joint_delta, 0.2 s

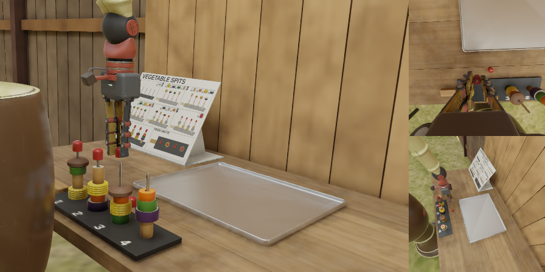R joints -8 3 54 105 1 16 7, 420 57 130, 2 1 -100, -1 -100 -1, 20. Torso joints 373. Base. Camera -137 -728 372, 72 66 -21, 69 -73 5

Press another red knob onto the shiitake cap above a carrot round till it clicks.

R536438477553492539472492 B500500500
